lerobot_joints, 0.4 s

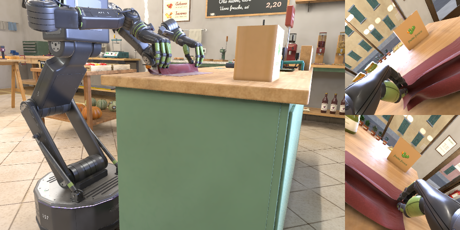R joints 67 34 -76 102 24 -75 73, 587 -113 916, 24 0 -97, 97 -5 24, 0, tips 16 40 124, 22 54 125, 4 52 125, -13 47 122, -28 49 110. L joints 40 19 -34 98 11 -77 34, 606 126 914, 24 -1 -97, -97 5 -24, 0, tips 15 -40 124, 21 -54 126, 4 -53 124, -13 -48 122, -28 -50 110. Torso joints 411. Camera 1068 -929 948, -46 86 -23, 88 48 2
{"right_j1.pos": 66.8, "right_j2.pos": 33.8, "right_j3.pos": -76.1, "right_j4.pos": 101.8, "right_j5.pos": 23.6, "right_j6.pos": -75.5, "right_j7.pos": 72.8, "right_grip.pos": 0, "right_thumb_x.pos": 15.9, "right_thumb_y.pos": 40.1, "right_thumb_z.pos": 124.0, "right_index_x.pos": 21.8, "right_index_y.pos": 53.8, "right_index_z.pos": 125.5, "right_middle_x.pos": 3.9, "right_middle_y.pos": 51.6, "right_middle_z.pos": 124.5, "right_ring_x.pos": -12.6, "right_ring_y.pos": 47.0, "right_ring_z.pos": 121.9, "right_little_x.pos": -27.8, "right_little_y.pos": 48.7, "right_little_z.pos": 109.6, "left_j1.pos": 40.4, "left_j2.pos": 18.7, "left_j3.pos": -34.3, "left_j4.pos": 97.9, "left_j5.pos": 10.7, "left_j6.pos": -77.5, "left_j7.pos": 33.6, "left_grip.pos": 0, "left_thumb_x.pos": 15.1, "left_thumb_y.pos": -39.5, "left_thumb_z.pos": 123.9, "left_index_x.pos": 21.0, "left_index_y.pos": -54.3, "left_index_z.pos": 125.7, "left_middle_x.pos": 3.7, "left_middle_y.pos": -53.0, "left_middle_z.pos": 124.5, "left_ring_x.pos": -12.7, "left_ring_y.pos": -48.4, "left_ring_z.pos": 121.7, "left_little_x.pos": -27.7, "left_little_y.pos": -49.9, "left_little_z.pos": 109.6, "t1.pos": 411.1}

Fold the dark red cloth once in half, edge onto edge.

{"right_j1.pos": 69.9, "right_j2.pos": 29.9, "right_j3.pos": -74.2, "right_j4.pos": 90.8, "right_j5.pos": 39.8, "right_j6.pos": -76.4, "right_j7.pos": 63.0, "right_grip.pos": 0, "right_thumb_x.pos": 15.9, "right_thumb_y.pos": 49.5, "right_thumb_z.pos": 120.8, "right_index_x.pos": 20.9, "right_index_y.pos": 46.4, "right_index_z.pos": 122.6, "right_middle_x.pos": 4.0, "right_middle_y.pos": 49.8, "right_middle_z.pos": 123.7, "right_ring_x.pos": -12.6, "right_ring_y.pos": 47.0, "right_ring_z.pos": 121.9, "right_little_x.pos": -27.7, "right_little_y.pos": 48.7, "right_little_z.pos": 109.6, "left_j1.pos": 47.4, "left_j2.pos": 15.2, "left_j3.pos": -33.7, "left_j4.pos": 86.2, "left_j5.pos": 19.1, "left_j6.pos": -85.4, "left_j7.pos": 28.8, "left_grip.pos": 0, "left_thumb_x.pos": 16.4, "left_thumb_y.pos": -50.3, "left_thumb_z.pos": 120.0, "left_index_x.pos": 20.3, "left_index_y.pos": -46.3, "left_index_z.pos": 122.7, "left_middle_x.pos": 3.9, "left_middle_y.pos": -52.2, "left_middle_z.pos": 124.3, "left_ring_x.pos": -12.7, "left_ring_y.pos": -48.3, "left_ring_z.pos": 121.7, "left_little_x.pos": -27.5, "left_little_y.pos": -50.8, "left_little_z.pos": 109.6, "t1.pos": 411.0}
